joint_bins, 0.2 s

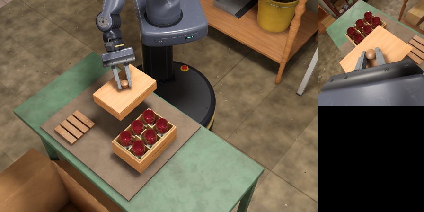R joints 44 31 112 86 35 54, 464 -217 167, 72 9 -68, 13 -99 1, 27. Torso joints 503. Base. Camera 1408 -242 1260, -60 9 -79, 18 98 -2

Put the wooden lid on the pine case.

110 127 112 113 118 163 0 128 128 128 128
